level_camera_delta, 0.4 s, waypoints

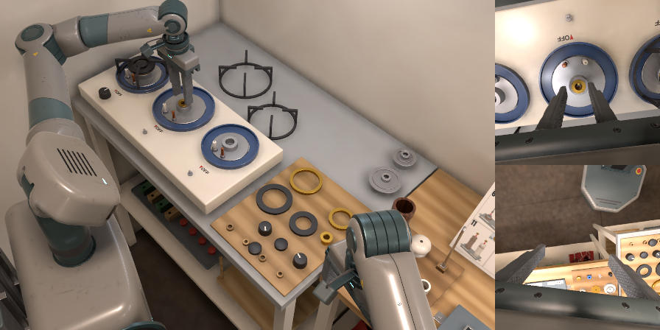R 174 861 378, 0 100 0, -44 0 90, 128. L -186 1023 1121, 0 100 0, -67 0 74, 42. Base. Camera 1135, 0 77 64, 100 0 0

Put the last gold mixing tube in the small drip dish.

R501500500500500500500 L594493395500500500500 B500500500
